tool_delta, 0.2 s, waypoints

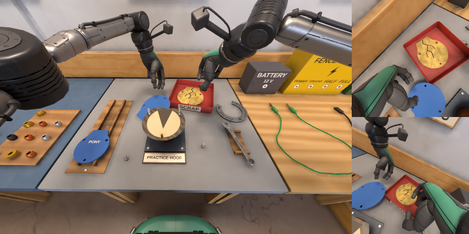R 80 219 355, -27 96 0, 2 0 100, 21, tips 16 22 106, 17 72 108, 6 43 74, -10 40 67, -21 39 60. L -79 283 451, 2 81 -58, -28 -55 -79, 39, tips 15 -20 124, 24 -74 125, 6 -74 125, -10 -40 66, -22 -39 60. Base. Head 0 34. Camera 371, 0 73 68, 100 0 0

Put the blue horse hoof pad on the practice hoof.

R500500500500500500501t500500500i500500500m500500500r500500500l500500500 L498496511501499501501t500500500i500500500m500500500r500500499l500500500 B500500500
